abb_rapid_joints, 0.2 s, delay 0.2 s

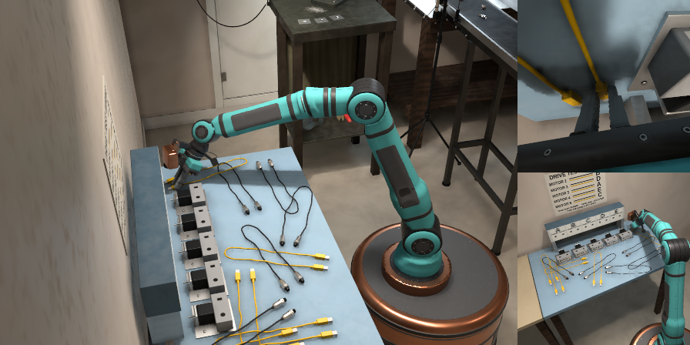R joints 26 19 91 29 43 -51, 884 -316 19, 59 8 -80, -14 99 0, 14. Base. Camera 1071 1379 1283, -22 -77 -59, -95 31 -4
MoveAbsJ [25.8,18.6,90.5,29.1,42.9,-50.6], vmax, fine, tool0;
g_MoveTo 13.6;
Set_base [0.0,0.0,0.0];

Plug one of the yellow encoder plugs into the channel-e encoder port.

MoveAbsJ [24.1,15.0,89.1,24.9,42.8,-42.1], vmax, fine, tool0;
g_MoveTo 0.0;
